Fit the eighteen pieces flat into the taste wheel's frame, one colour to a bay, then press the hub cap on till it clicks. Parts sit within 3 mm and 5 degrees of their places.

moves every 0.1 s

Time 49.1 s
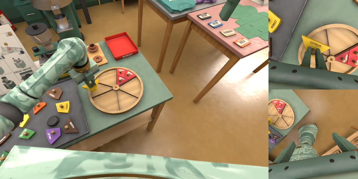C558 R553531305500600500600500493110e613498270 L446630336500600499572501570013e405590284

L546501535502496500500e549499529
L537504527501497499500e541499519
L525511517501498499500e529501509
L514516510
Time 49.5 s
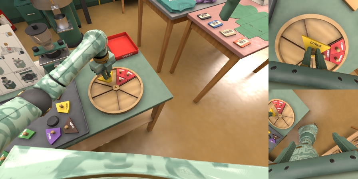C558 R553531305500600500600500493110e613498270 L463632349500600499567501574013e422589293

L507517504
L503514501
L502509500
L501504499
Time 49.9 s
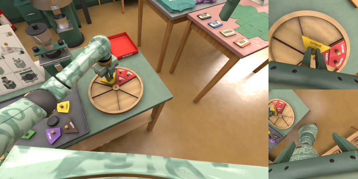C558 R553531305500600500600500493110e613498270 L465639351500600500567500574013e425590293

L501501499500499500500
hold
hold
hold
L500500500500501500500
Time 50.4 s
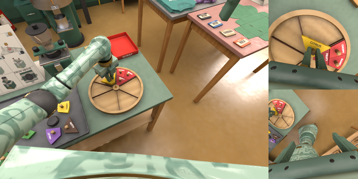C558 R553531305500600500600500493110e613498270 L466639351500600500566500575013e425590293

L501501500
L501502500
L501503500
L500504500
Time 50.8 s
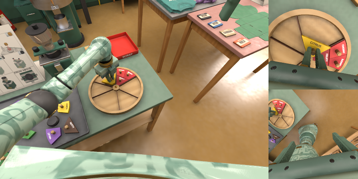C558 R553531305500600500600500493110e613498270 L466640351500600500567500574013e425591293

L500504499
L500505499
L501505498
L501504498
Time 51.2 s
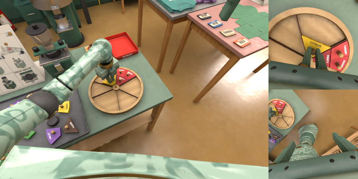C558 R553531305500600500600500493110e613498270 L466643351500600500567500574013e426591292

L501503498
L501502499
hold
hold
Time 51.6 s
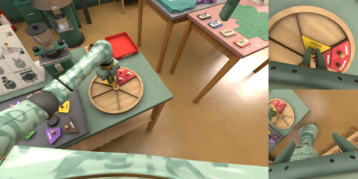C558 R553531306500600500600500493110e613498270 L466643351500600500567500574013e426592292

L500500500500500500512
hold
hold
L500499499
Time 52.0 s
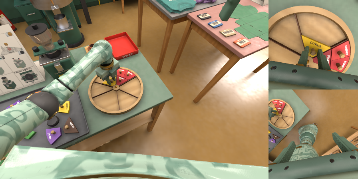C558 R553531305500600500600500493110e613498270 L466644351500600500567500574025e426592292

L500497499
L500493499
L499487500
L498481499
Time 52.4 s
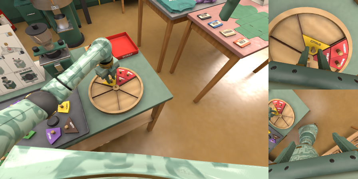C558 R553531305500600500600500493110e613498270 L466641351500600500567500574025e425591292

L495479497
L487485491
L475492484500500500503
L460497475
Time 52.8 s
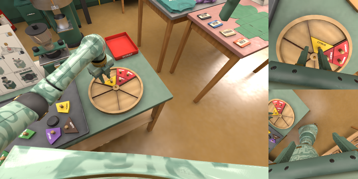C558 R553531305500600500600500493110e613498270 L459634346500600501567499574028e418591290

L449500469e453505469
L443502465e449502463
L441502463e448496459
L441501463e450490457
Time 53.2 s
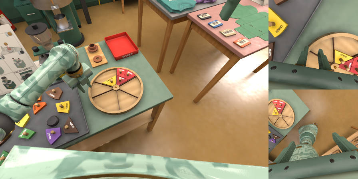C558 R553531305500600500600500493110e613498270 L435634332500600501567499574028e397591275

L441501463e453485454
L444501465e459481455
L450501469e466479459
L461502476499500500500e475482468
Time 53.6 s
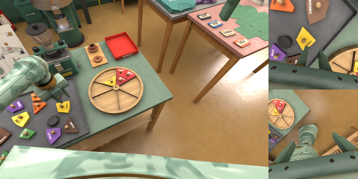C558 R553531306500600500600500493110e613498270 L415634320500600501567499574028e379584257

L473502483
L484503490
L493504495
L497504498
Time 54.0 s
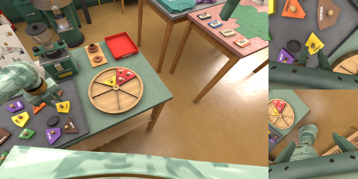C558 R553531305500600500600500493110e613498270 L407635315500600501567500574028e375580250

hold
hold
L501503500
L501507500
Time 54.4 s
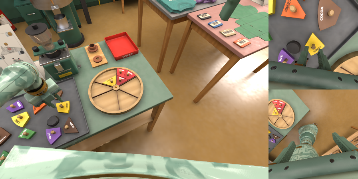C558 R553531305500600500600500493110e613498270 L407637315500600500567500574028e375581250

L501512500
L501517500
L501517499
L501514499
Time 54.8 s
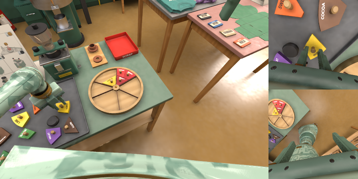C558 R553531305500600500600500493110e613498270 L407643315500600500567500574028e378584249

L499508500
L500504500500500500472
hold
hold
L500500500
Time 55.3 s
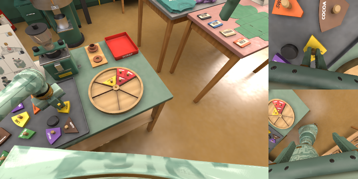C558 R553531305500600500600500493110e613498270 L407645315500600500567500574013e378585249

L500499500
L500495500
L500488500e497497500
L500478499
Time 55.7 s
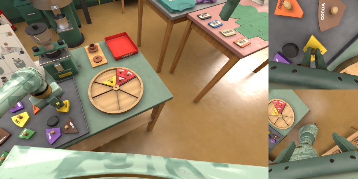C558 R553531305500600500600500493110e613498270 L407642315500600500567500574013e378584249

L501470499500499500500
L505470505500495500500
L512477512499489500500
L526486524499478499500e514507533
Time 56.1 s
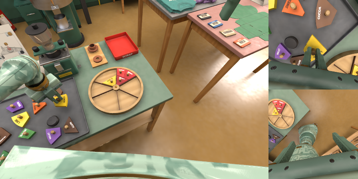C558 R553531305500600500600500493110e613498270 L410631317500600500561500579013e375579254

L539492535499467499500e528516544
L549496544500459500500e539517553
L554497549500454500500e546513556
L556498550500453500500e551508553
